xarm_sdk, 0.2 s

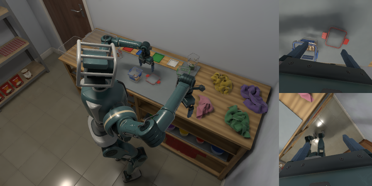R 384 -289 368, 0 0 -100, 0 -100 0, 110. L 437 302 135, -1 0 -100, 44 -90 0, 110. Base. Camera -6 -768 1254, 20 60 -78, 91 -41 -9
right.set_servo_cartesian([384.2, -288.8, 367.9, -180.0, 0.0, 0.0])
right.set_gripper_position(850)
left.set_servo_cartesian([437.4, 302.5, 135.3, -179.9, 0.3, 25.9])
left.set_gripper_position(850)
base.move(0.0, 0.0, 0.0)

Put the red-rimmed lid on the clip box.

right.set_servo_cartesian([384.1, -288.7, 368.2, -180.0, 0.0, 0.0])
left.set_servo_cartesian([481.2, 284.2, 109.3, -180.0, -0.2, 23.9])
base.move(0.0, -0.2, 0.0)
